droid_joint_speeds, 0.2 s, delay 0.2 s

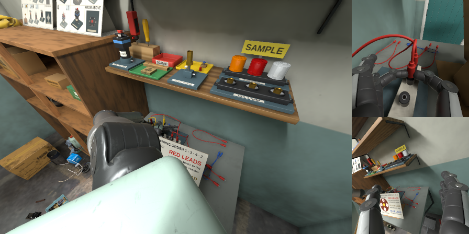R joints -16 51 51 142 -53 29 -165, 407 -222 576, 51 86 -7, 80 -50 -34, 126, tips 0 -75 145, 23 74 147, 0 74 147, -23 74 147. L joints -29 62 1 55 -43 69 97, 336 560 112, 71 -65 -29, -68 -73 -4, 8, tips 0 14 129, 23 -78 145, 0 -11 131, -23 -78 145. Torso joints 939. Base. Head 61 43. Camera 91 72 811, 35 64 -68, 88 -48 0

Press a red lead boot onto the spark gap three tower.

[0.00, 0.00, -0.01, 0.00, 0.00, 0.00, 0.00, 0.00, 0.000, 0.000, 0.000, 0.000, 0.000, 0.000, 0.000, 0.000, 0.000, 0.000, 0.000, 0.000, 0.18, 0.00, -0.25, -0.14, 0.07, 0.08, 0.03, 1.00, 0.000, 0.000, 0.000, 0.000, 0.000, 0.000, 0.000, 0.000, 0.000, 0.000, 0.000, 0.000, 0.000, 0.000, 0.000, 0.00, 0.00, 0.00]
